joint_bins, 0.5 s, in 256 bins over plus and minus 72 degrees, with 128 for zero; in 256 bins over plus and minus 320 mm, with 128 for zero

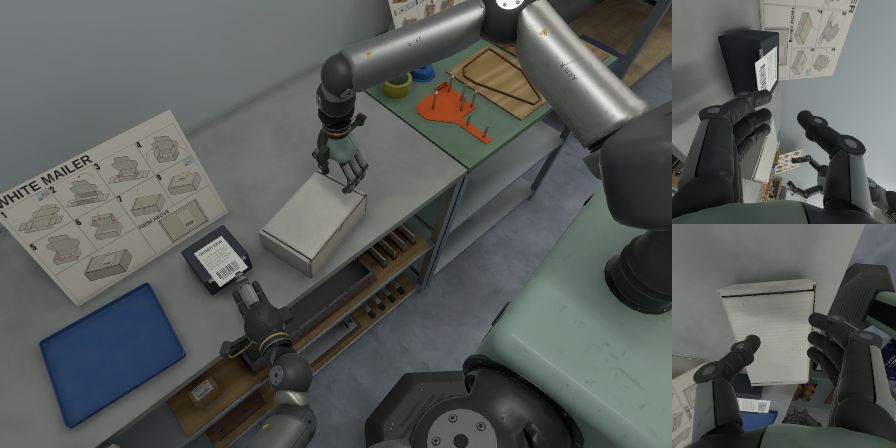R joints 112 17 -127 82 -63 25 -34, 605 -134 167, -1 0 -100, -99 -14 1, 55, tips 0 -37 145, 23 36 147, 0 36 146, -23 36 146. L joints 59 60 -120 119 58 -30 -128, 569 198 131, 94 -29 -20, 19 -5 98, 30, tips 0 25 144, 23 -23 146, 0 -23 146, -23 -23 147. Torso joints 772. Base. Camera 146 351 961, 39 -40 -83, -73 -68 -2

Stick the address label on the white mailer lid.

128 128 128 127 128 128 128 113 128 128 128 128 128 128 128 128 128 128 128 128 126 124 129 121 128 129 131 62 128 128 128 128 128 128 128 128 128 128 128 128 128 128 128 128
